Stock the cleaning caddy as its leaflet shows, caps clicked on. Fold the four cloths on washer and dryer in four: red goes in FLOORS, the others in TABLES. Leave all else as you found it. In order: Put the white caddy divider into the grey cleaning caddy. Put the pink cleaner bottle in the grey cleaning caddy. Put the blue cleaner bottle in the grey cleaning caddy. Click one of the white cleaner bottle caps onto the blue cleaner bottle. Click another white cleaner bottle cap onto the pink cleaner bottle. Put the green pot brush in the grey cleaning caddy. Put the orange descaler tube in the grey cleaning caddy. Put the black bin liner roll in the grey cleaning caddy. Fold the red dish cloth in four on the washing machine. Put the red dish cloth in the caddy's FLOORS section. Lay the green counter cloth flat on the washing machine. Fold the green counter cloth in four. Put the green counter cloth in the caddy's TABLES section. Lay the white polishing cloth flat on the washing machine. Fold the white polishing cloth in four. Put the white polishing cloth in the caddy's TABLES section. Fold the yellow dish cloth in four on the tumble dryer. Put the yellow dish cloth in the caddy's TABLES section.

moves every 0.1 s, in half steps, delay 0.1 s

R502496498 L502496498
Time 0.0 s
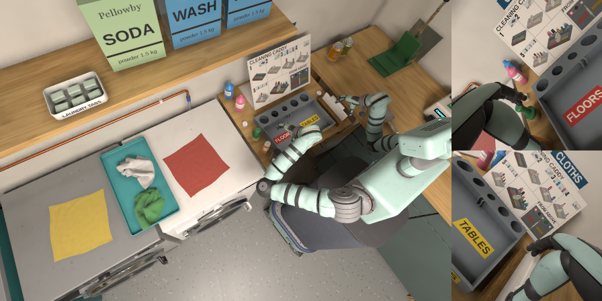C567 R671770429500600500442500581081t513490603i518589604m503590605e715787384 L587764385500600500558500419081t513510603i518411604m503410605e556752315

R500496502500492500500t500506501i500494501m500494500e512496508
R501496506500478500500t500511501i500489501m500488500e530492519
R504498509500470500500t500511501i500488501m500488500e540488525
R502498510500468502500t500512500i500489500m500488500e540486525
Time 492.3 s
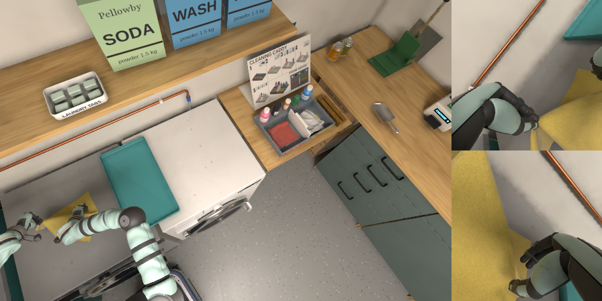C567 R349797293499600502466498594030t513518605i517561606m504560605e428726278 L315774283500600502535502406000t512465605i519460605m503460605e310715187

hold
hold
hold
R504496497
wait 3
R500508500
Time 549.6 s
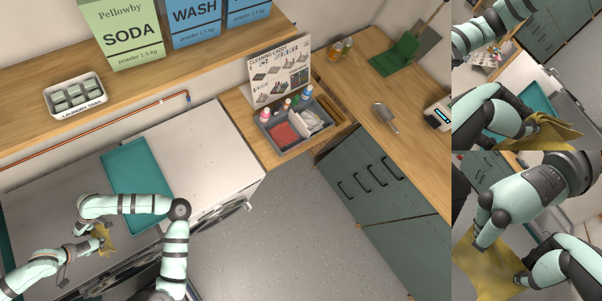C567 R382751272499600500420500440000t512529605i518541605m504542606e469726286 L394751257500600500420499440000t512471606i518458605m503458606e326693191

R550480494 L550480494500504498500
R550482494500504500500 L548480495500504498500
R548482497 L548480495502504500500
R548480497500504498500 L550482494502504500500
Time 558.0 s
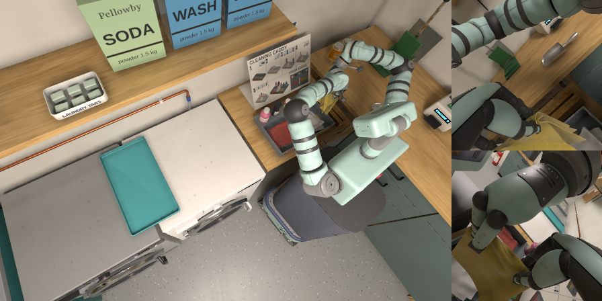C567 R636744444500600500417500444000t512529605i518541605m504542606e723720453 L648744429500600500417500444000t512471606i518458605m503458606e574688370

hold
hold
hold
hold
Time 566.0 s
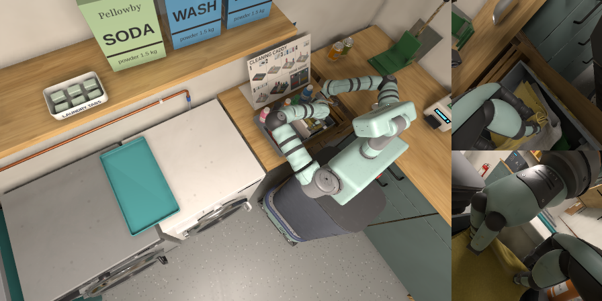C567 R624792429478597486420474446000t512529605i518541605m504542606e723749453 L636793414478597486420474446000t512471606i518458605m503458606e563722378

R499506496 L499508496
R499504496 L499504496
R499500496500500500500
hold
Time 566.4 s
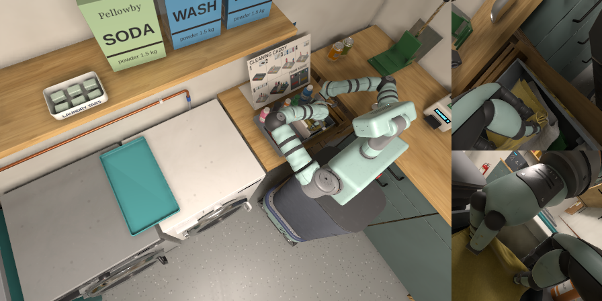C567 R624794429478597486420474446000t512529605i518542605m504542606e723751453 L636795414478597486420474446000t512471606i518458605m503458606e563723378

hold
hold
hold
R497496496
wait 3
Rt502513496i499494498m500496498 Lt501486496i499506498m501503498
Rt501506498i499502500m500503499 Lt501494497i500499499m501496499
Rt501498499i499509500m500510500 Lt501502499i500489501m500489500
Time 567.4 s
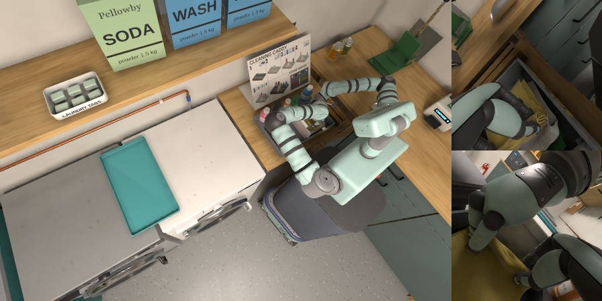C567 R624794428478596486420474446000t512529605i518542605m503542606e723751453 L636795413478597486420474446000t512471606i518458605m503458606e563723378

Rt501495499i499513500m500512500 Lt501505499i500487501m500488500
Rt501493500i500513499m500511500 Lt501507500i500486500m500490500
Rt500495500i500508500m500505500 Lt500505500i500493499m500495500
Ri500503500 Lt500502500i500498499
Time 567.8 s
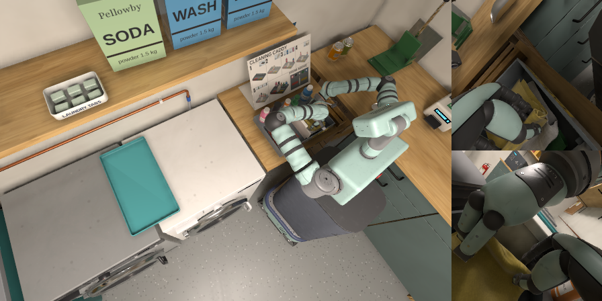C567 R624794428478596486420474446014t513526605i517552605m503553606e723751453 L636795413478597486420474446015t513474605i518447606m503447605e563723378

Li500501499
Ri500499500
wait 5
R500492498 L500492498
R500482498 L500482498
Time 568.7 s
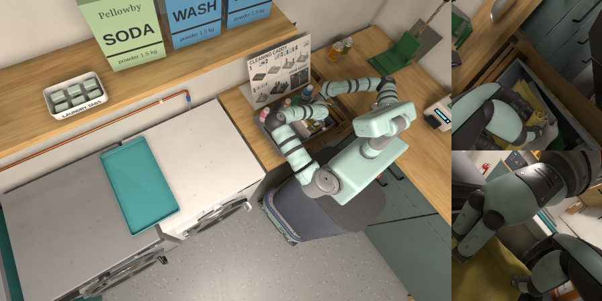C567 R624794428478596486420474446019t513524605i518555605m503555606e723751453 L636795413478597486420474446019t513477605i518445605m503445605e563723378

R501474496 L499474496
R501472496 L499472496
R500474498 L499474496
R500474498 L500474498
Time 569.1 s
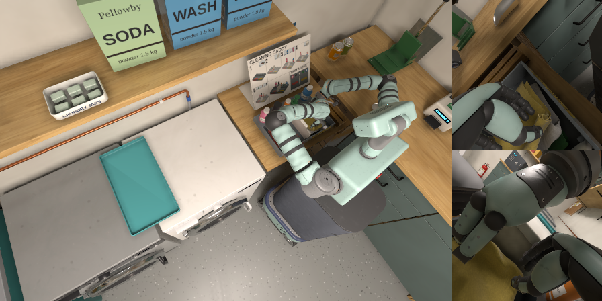C567 R624790428478596486420474446019t513524604i518555605m503555606e723748454 L636790413478597486420474446019t513477605i518445605m503445605e563720378

R499464496 L500464498
R501446494 L501448496
R501436494 L503436493
R501432494e496462503 L503432493
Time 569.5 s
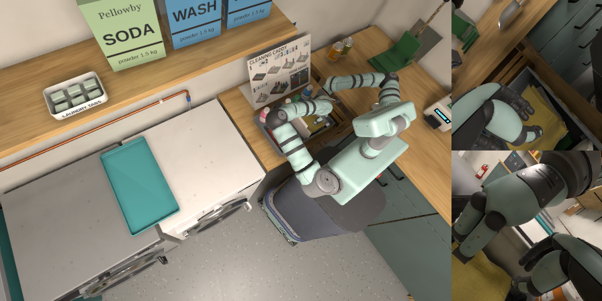C567 R624782428478597486420474446019t513524605i518555605m503555606e723744454 L636783413478597486420474446019t513476605i518445605m503445605e563715377

R503432493e500460502 L503432495
R503434493 L501434496
R501436496 L501436494
R501434496 L501434494
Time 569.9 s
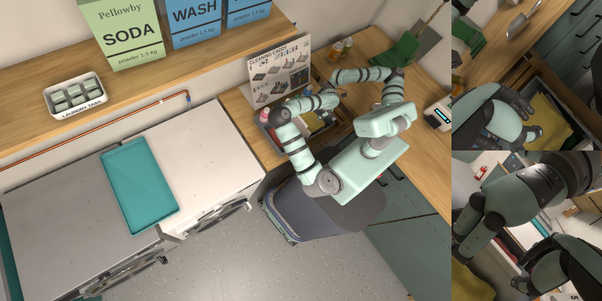C567 R624767427478597486420474446019t513524604i518555605m503555606e723735455 L637768413478597486420474446019t513476605i518445605m503445605e563706374

R501432494 L501432494
R501432494 L503432493
R501448494 L503448495
R501476496 L500476498
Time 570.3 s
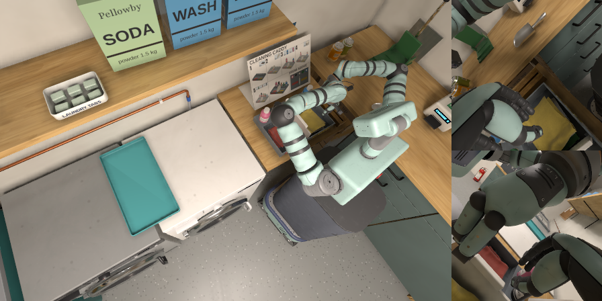C567 R625753427478597487420474446019t513524604i518555605m503555606e723728455 L637754412478597486420474446019t513476605i518445605m503445605e564698370

L500494498
R500498498
hold
hold
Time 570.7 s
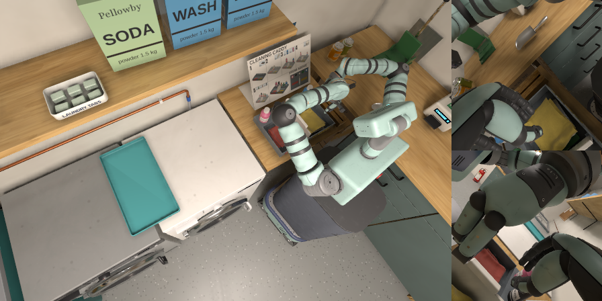C567 R625750427478596486420474446019t513524604i518555605m503555606e723727454 L637751412478597486420474446019t513476605i518445605m503445605e564697370

R518486511503506493500t500498500i500503500m500502500 L477486474505492495500t500503500i500497500m500497500
R536478526506512487500t500492500i500508500m500508500 L452474454508482488500t500508500i500491500m500491500
R540474527508514486500t500487500i500513500m500513500 L443470446509480486500t500514500i500486500m500486500
R540474525508516486500t500483500i500517500m500516500 L443472446508480488500t500517500i500483500m500484500
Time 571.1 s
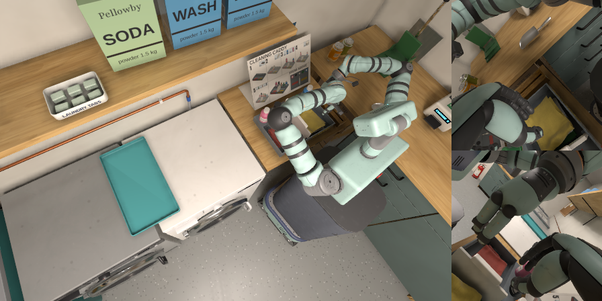C567 R629748430482598489417478449023t512522605i518557605m503557606e726724453 L633749408483598488423479440025t513479605i518442605m503442605e557695364

R538480517504520489500t500482500i500518500m500518500 L441480450507476493500t500519500i500482500m500482500
R534486510502524491500t500481500i500518500m500519500 L437488457506472497500t500517500i500482500m500482500
R533490504501524494500t500483498i500516498m500518499 L435492458502472498500t500517499i500487500m500484500
R531490502501524496500i500510498 L434492456502472498500i500493499
